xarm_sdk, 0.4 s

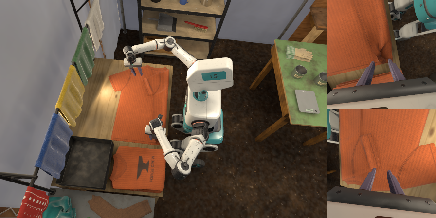R 524 -267 882, -21 0 -98, 98 1 -21, 43. L 327 245 865, -3 0 -100, -100 9 3, 50. Base. Camera 306 747 2304, -1 -46 -89, -99 -9 6
right.set_servo_cartesian([524.3, -266.6, 882.0, -167.7, 0.0, 90.8])
right.set_gripper_position(285)
left.set_servo_cartesian([326.9, 245.2, 864.7, 178.4, -0.4, -95.2])
left.set_gripper_position(334)
base.move(0.0, 0.0, 0.0)

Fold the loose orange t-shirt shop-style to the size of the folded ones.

right.set_servo_cartesian([524.4, -266.5, 881.9, -167.7, 0.0, 90.8])
left.set_servo_cartesian([323.4, 246.2, 859.9, 179.8, 0.1, -89.4])
base.move(0.1, 0.0, 0.0)
